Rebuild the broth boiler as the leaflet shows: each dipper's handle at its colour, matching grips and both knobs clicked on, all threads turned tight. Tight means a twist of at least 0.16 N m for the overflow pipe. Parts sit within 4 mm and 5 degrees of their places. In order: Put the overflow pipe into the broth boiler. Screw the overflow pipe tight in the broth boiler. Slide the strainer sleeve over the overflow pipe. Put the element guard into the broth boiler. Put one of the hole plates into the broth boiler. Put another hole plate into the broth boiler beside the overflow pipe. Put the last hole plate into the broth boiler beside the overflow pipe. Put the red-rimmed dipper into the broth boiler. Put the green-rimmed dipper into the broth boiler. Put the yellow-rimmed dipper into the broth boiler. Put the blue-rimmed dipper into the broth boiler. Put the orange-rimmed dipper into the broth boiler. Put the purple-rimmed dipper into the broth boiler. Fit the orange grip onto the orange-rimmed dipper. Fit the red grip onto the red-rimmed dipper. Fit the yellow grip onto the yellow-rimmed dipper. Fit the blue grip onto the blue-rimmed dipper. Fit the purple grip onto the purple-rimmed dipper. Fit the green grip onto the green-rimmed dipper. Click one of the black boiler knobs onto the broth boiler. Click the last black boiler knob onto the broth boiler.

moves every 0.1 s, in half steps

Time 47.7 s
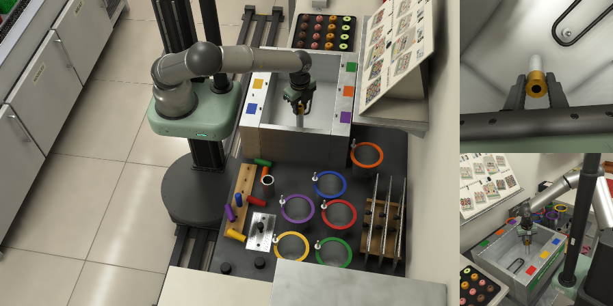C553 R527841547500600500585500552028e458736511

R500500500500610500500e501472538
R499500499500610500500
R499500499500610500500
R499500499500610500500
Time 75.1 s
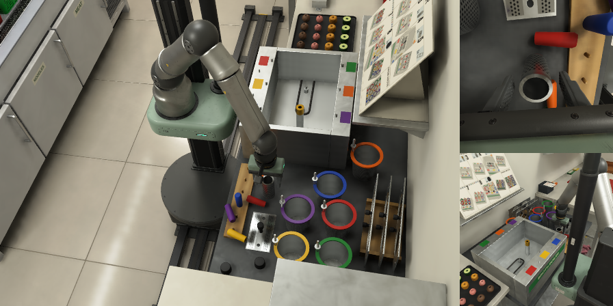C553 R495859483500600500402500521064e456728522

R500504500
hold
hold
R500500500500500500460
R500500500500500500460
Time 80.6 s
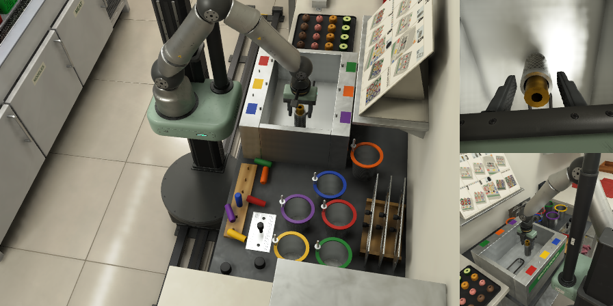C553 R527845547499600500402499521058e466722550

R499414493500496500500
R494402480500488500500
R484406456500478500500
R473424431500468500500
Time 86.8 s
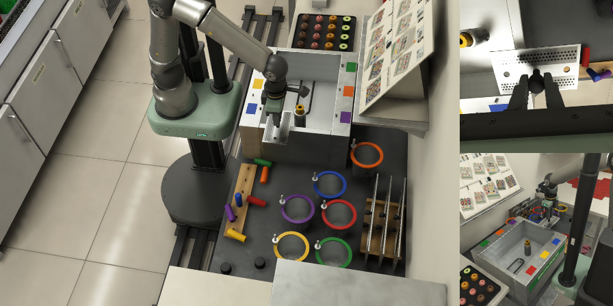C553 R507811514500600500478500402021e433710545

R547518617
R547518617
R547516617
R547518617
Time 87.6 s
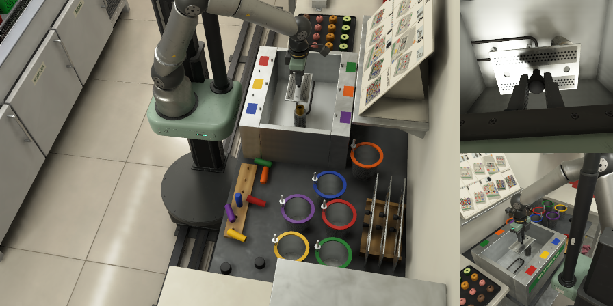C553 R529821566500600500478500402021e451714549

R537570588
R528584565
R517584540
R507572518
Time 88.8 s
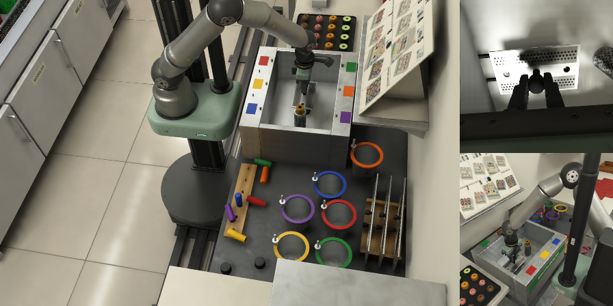C553 R534848578500600500478500402021e473727552

R500520500
R500520500
R500518500
R500510500
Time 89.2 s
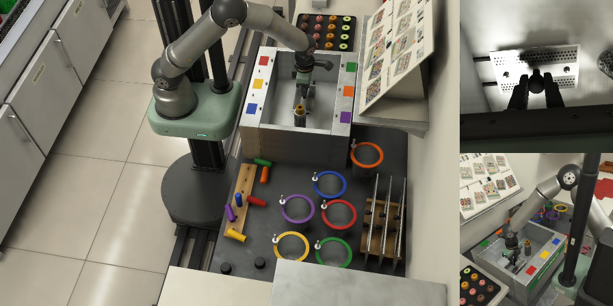C553 R534852579500600500478500402021e476729552

hold
hold
R500500500500500500519
hold
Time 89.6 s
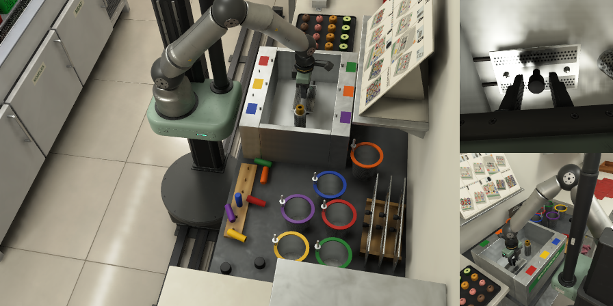C553 R534852579500600500478500402040e476729552

hold
hold
R500484500
R500454500
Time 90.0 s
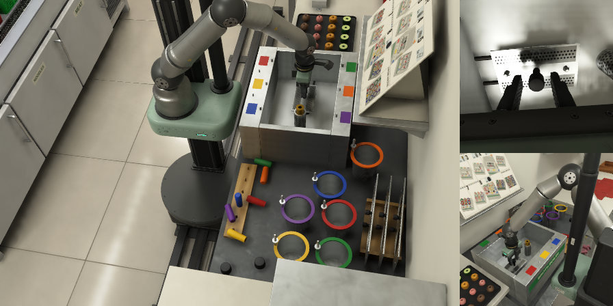C553 R534850579500600500478500402040e475729552

R501422496499500499500
R503398489499500496500
R507390473499500493500
R511394449499500490500
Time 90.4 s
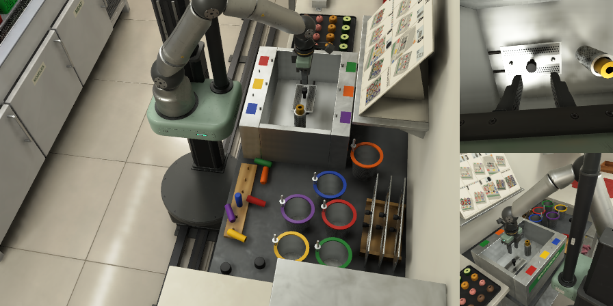C553 R535828574505600499478500402040e463720552

R517416424497502489500
R521444400496502487500
R524472385496502487500
R526494378496500487500
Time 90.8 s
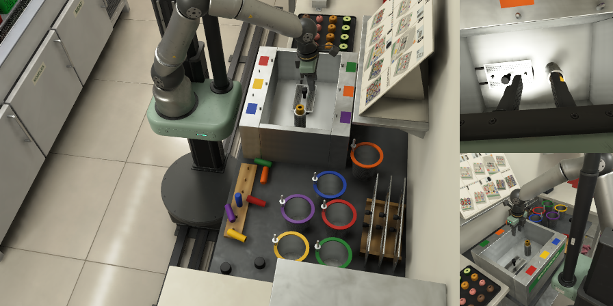C553 R540817552514599496477500403040e452715548

R527506377497500486500
R527510377496502484500
R524512377494502483500
R523512378494502483500
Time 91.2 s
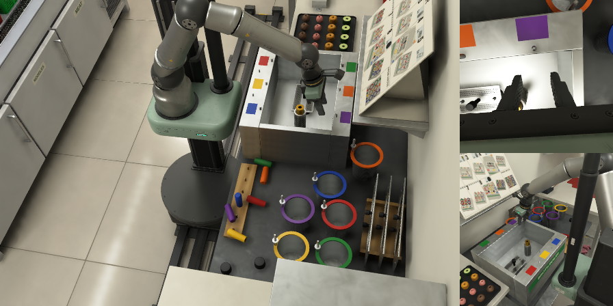C553 R545819525526596493476499403040e452718539

R521512377496502484500
R521512377496502484500
R521512377496502482500
R518510377494500483500
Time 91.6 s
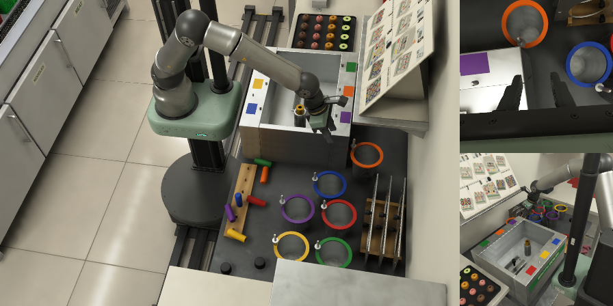C553 R550822498537592490475500403040e452723527

R516510377496500484500
R517512378496502484500
R516512377496502484500
R516512377497502486500
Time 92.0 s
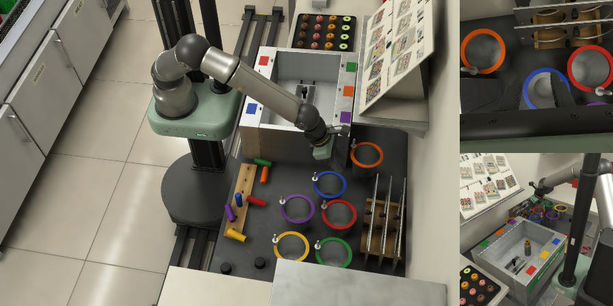C553 R553824470547587487474499403040e451732512

R520520381497502486500
R528534393496500487500
R537548415497500489500
R542556443499502490500
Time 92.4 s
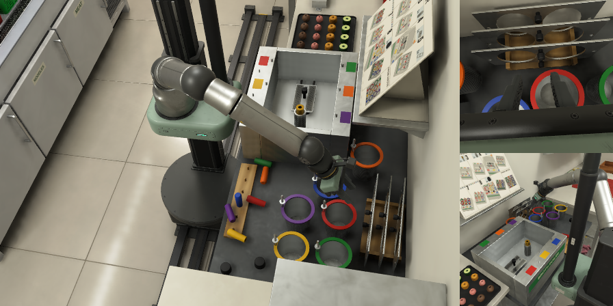C553 R559833449554583486474500403040e453747498

R538552470499502493500
R530542487499500496500
R520526494497500497500
R510512499
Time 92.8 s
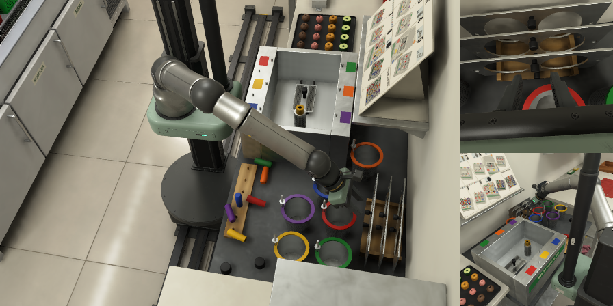C553 R565840445557581484474500404040e458757494

hold
hold
R511516500
R523530494
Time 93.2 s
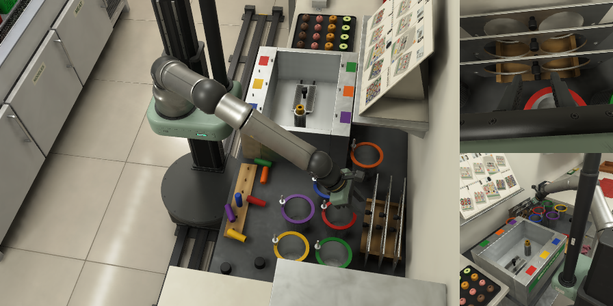C553 R567843445557581484474500404040e459758494

R525536494501500501500
R520528494
R517522494
R513520496
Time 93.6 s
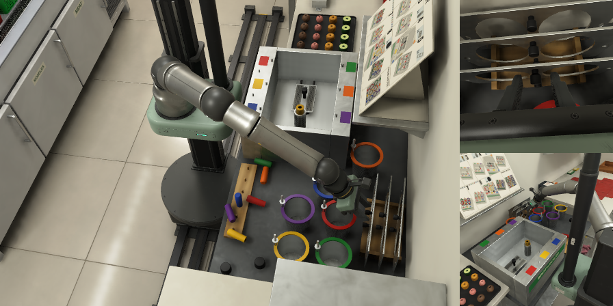C553 R571849444556581485474500404040e464766493

hold
R503502500
hold
hold
R500500500500500500460
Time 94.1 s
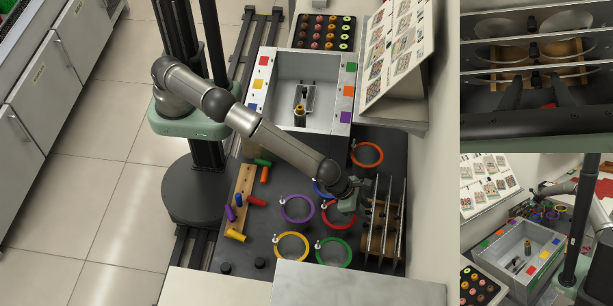C553 R571850444556581485474500404040e465767493

hold
hold
hold
R500498500
R500478500
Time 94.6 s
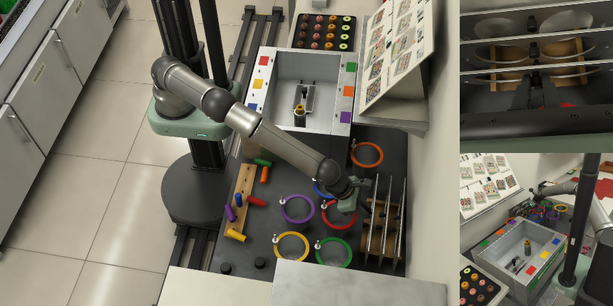C553 R571850444556581485474500404015e465767493

R500456500
R497436497
R494424497
R487402501
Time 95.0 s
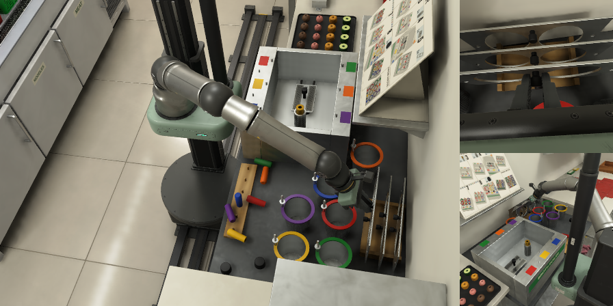C553 R571837443556581485473500404015e463761495

R480388508
R469386523
R459394538
R449408559
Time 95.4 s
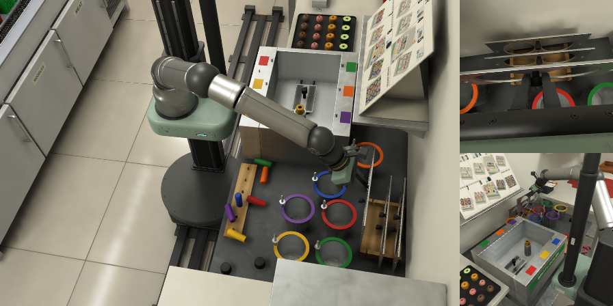C553 R564813448556581484473500404015e455745501

R441426574
R435446585
R432460593
R429470596503500500500
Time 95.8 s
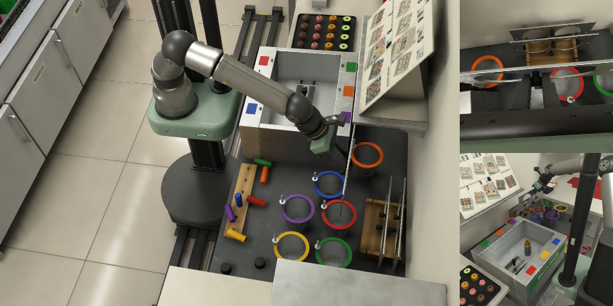C553 R551800466557581484473500404015e440725514

R429474599510504501500
R431476600523510503500
R433476603533516504500
R435476607540520506500
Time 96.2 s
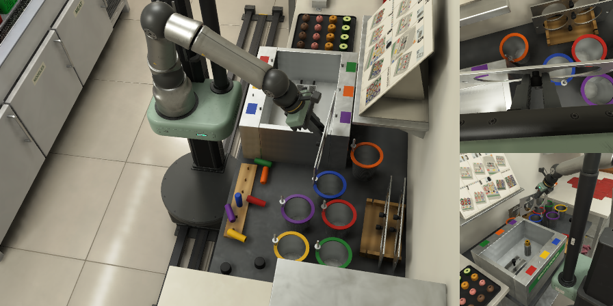C553 R536795488554584492466513407015e428714530

R442474612544522510500
R452472616547524513500
R463468619549526513500
R476464623552528516500
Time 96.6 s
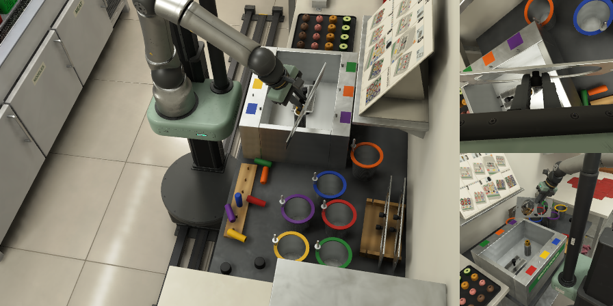C553 R525789513548587512448539424015e422708548

R490462626552528518500
R507462626552528521500
R520460622552528524500
R532460617552528527500
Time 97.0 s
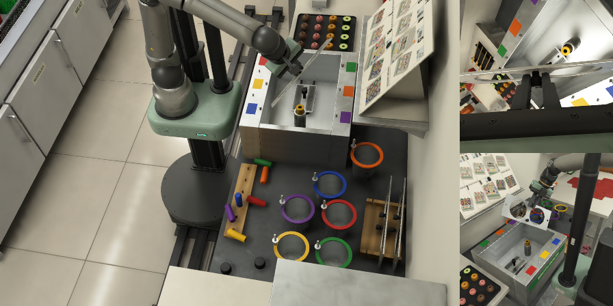C553 R525781540539585536427553457015e423706556

R541462617552528530500e521512439
R544472617551526531500
R544488615549524533500
R535524606545524534500
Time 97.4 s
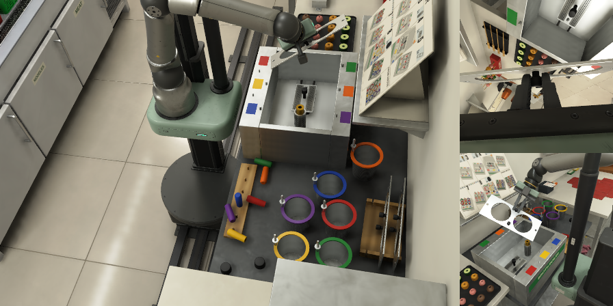C553 R534775566530575559410542492015e430710543

R525562588542522534500
R510590561541518533500
R499606535537516531500
R492606520530514530500
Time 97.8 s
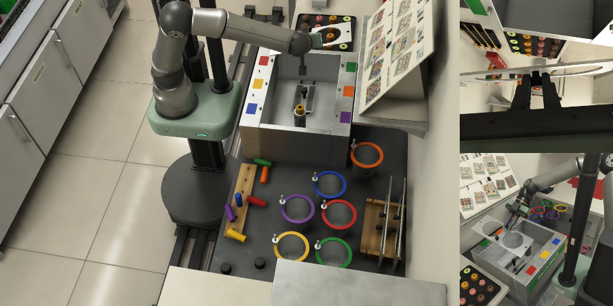C553 R537793580522561576403517515015e443718528

R490598513524510524500
R492584508517506517500
R492566506511504511500
R493548504
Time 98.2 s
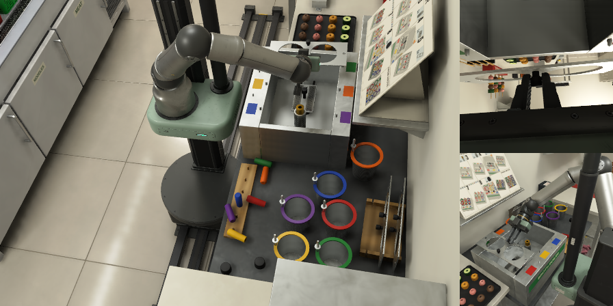C553 R535812583519553583402501521015e452729517

R496532501501500501500
R499514499
R500504500
hold
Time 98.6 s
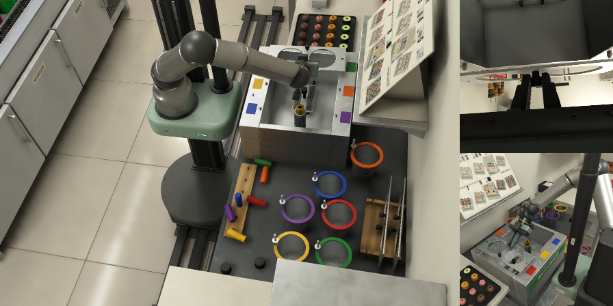C553 R535816583518553583402500521015e454731515

hold
R501508499499504501500
R501518499497506503500
R500520500499504501500
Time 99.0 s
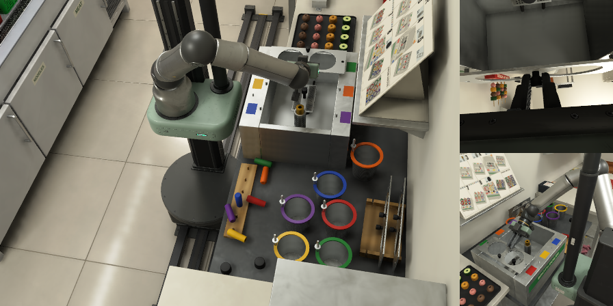C553 R535819583520555581403499524015e455731515

R500520500
R500520500500500500500
R500518500
R501510499
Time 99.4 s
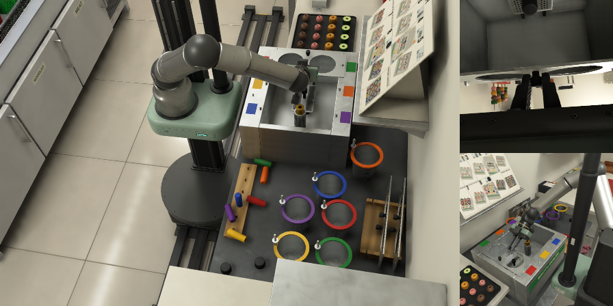C553 R535823583520555581403499524015e456734514

hold
R500502500
hold
R500502500500500500525
hold
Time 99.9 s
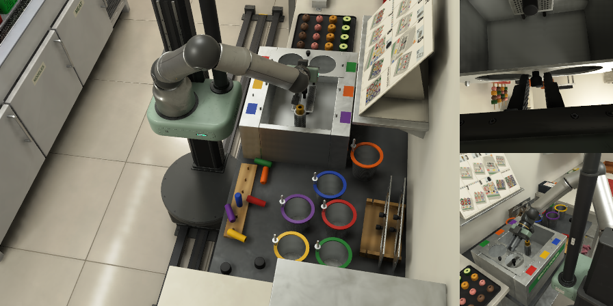C553 R535823583520555581403499524036e457734513

hold
hold
R500494500
R500468497
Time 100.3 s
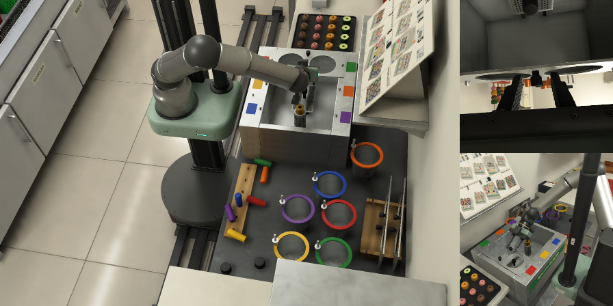C553 R535822583520555581403499524040e457734513

R501444487499500499500
R509458446489496489500
R518484402480492480500
R524500377473488473500
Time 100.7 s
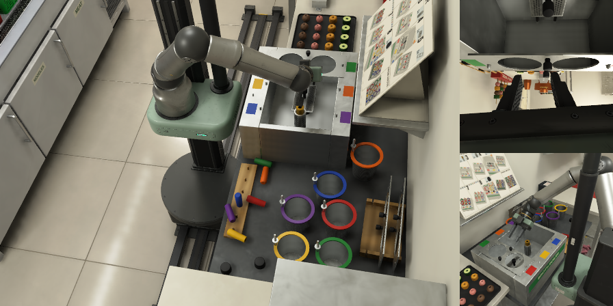C553 R538815568523561576403512520040e450728516

R524506371467484467500e479504482
R524508368462480465500e482506482
R524508368458478463500e486504486
R524508371455476463500e487504487
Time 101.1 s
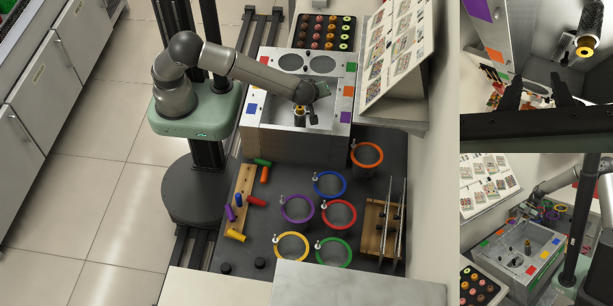C553 R543817539531574560409540497040e446729513

R526508370453474465500
R527506368449472466500
R526504367448470467500
R526504367445468470500
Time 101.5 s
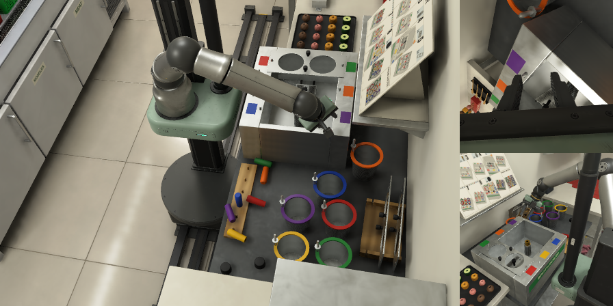C553 R548818510540584537426553459040e445731509

R526506367445468473500
R526504370445468476500
R524504368445468479500
R527504368446470483500
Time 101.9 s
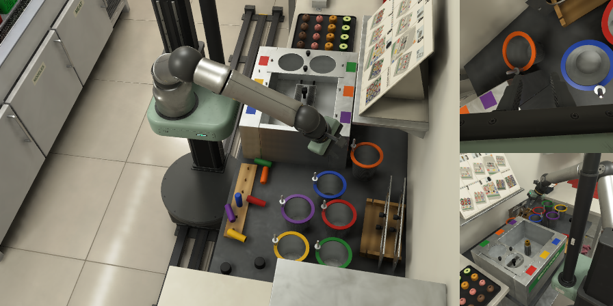C553 R553819481548587512449539423040e445736505

R528506370448472484500
R535518374449474489500
R542530384455476491500
R554548404460480494500
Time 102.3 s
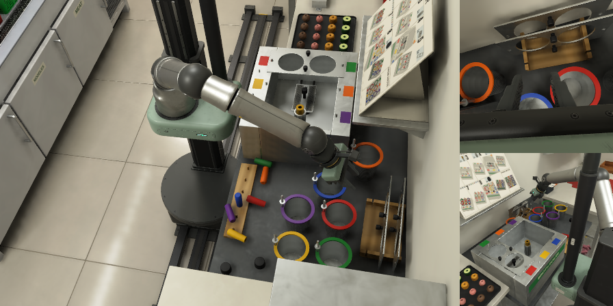C553 R561824454554584492469511406040e451746498

R557562424466486494500
R557566452480492497500
R551562472
R540550486
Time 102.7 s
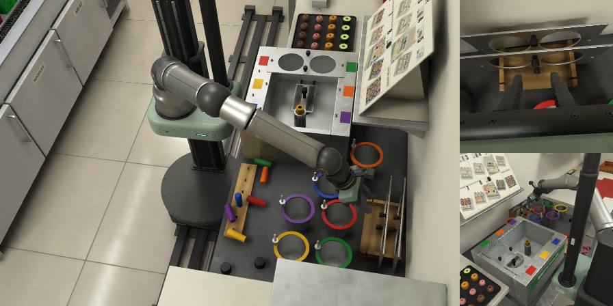C553 R572837443556581485474500403040e462762494

R528536494
R514518497
hold
hold
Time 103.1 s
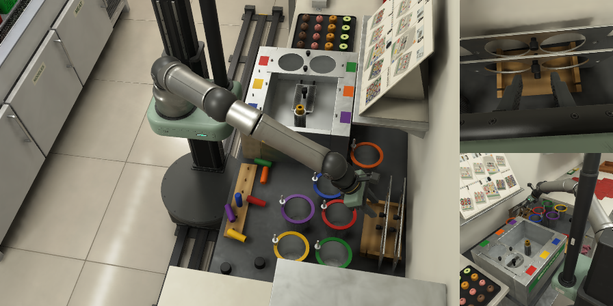C553 R575840443556581485474500404040e466768494

hold
R511516497
R523532494
R525538494
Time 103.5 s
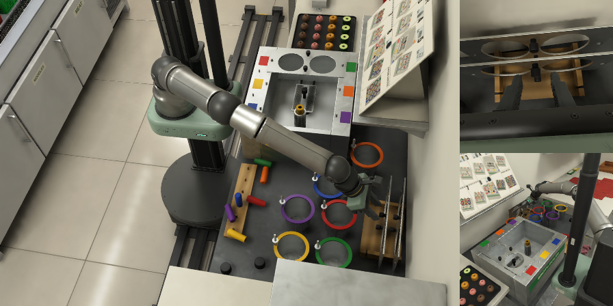C553 R578845442556581485474500404040e469772494

R521528496500500497500
R516522496
R514518497
R508510500
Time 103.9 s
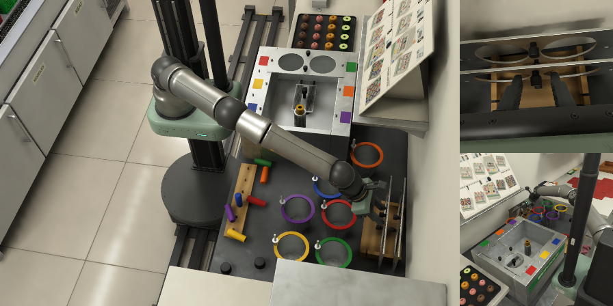C553 R582850441557581485474501404040e472779494

R501504499
hold
hold
R500500500500500500460
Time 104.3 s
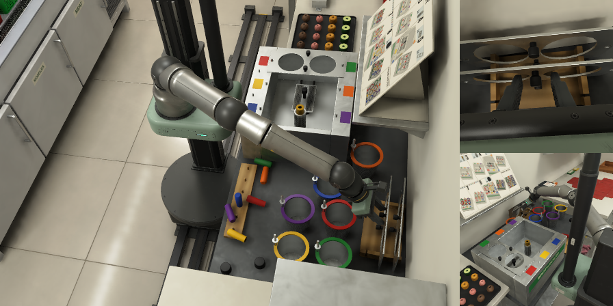C553 R581850441557581485474500404039e473779494

hold
hold
hold
R500496500
R500478500
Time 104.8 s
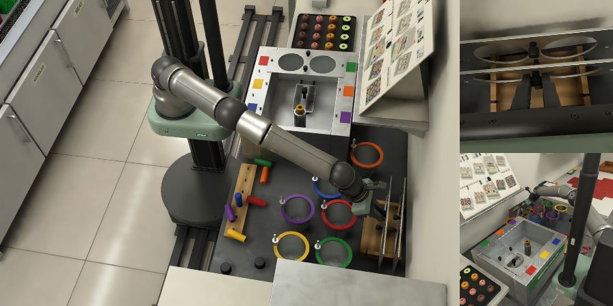C553 R581849441557581485474500404015e473779494

R499454501
R486434503
R469426506
R450412516e442412496
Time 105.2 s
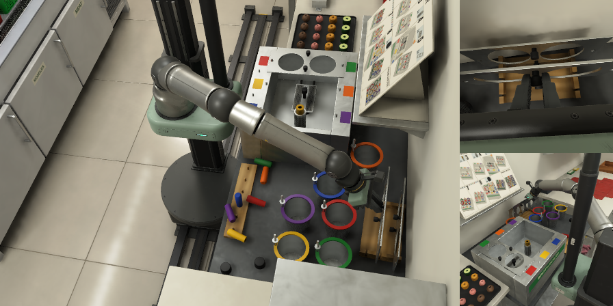C553 R577835442557581485473500404015e468769495

R439404527
R431404538
R426410548
R424420559
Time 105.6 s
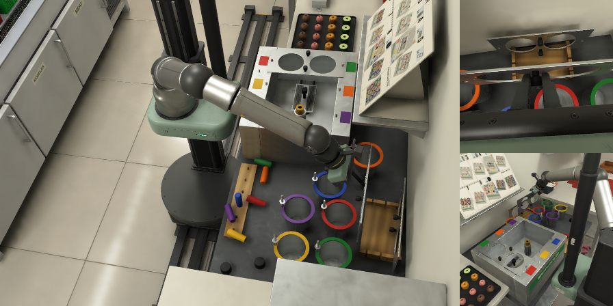C553 R562815451557581484473500404015e452746498

R422430569
R422442581
R422450586501500501500
R422454589510504501500
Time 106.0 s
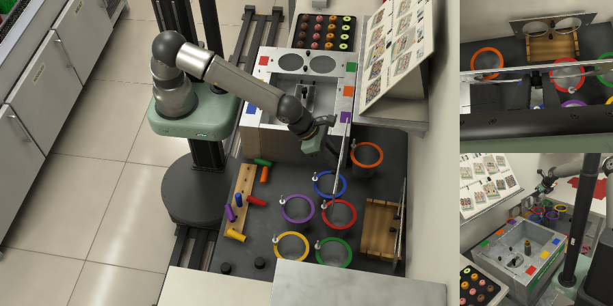C553 R544803469557581485473501404015e436726511

R425458592523510503500
R426458596533516504500
R432456602541520507500
R439452606547522510500
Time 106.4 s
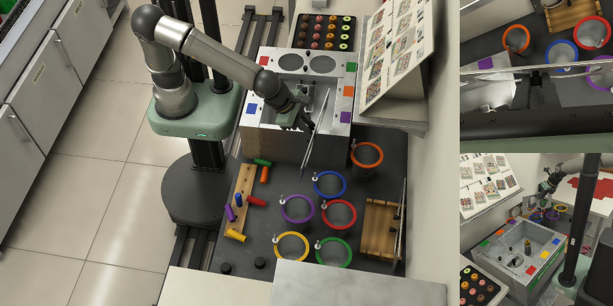C553 R529793490552585499460524412015e422715526

R448448609551524511500e467470566
R460444613554528514500e480474568
R473440615555530518500e496478569
R491440613554528520500e506486554
